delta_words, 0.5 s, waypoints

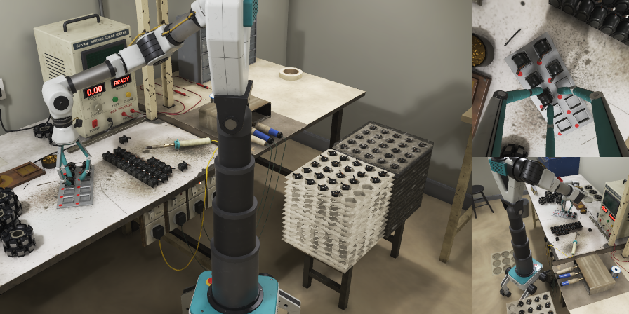R -548 993 1548, 1 100 -1, 66 -1 -75, 38, tips 0 -26 200, 21 12 199, -23 13 200. Base. Camera 1785, 0 51 86, 100 0 0

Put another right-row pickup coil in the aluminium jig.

R right 45 up 34 away 28 ccw 25 close 12t500506499i495496498m506496498 B500500500
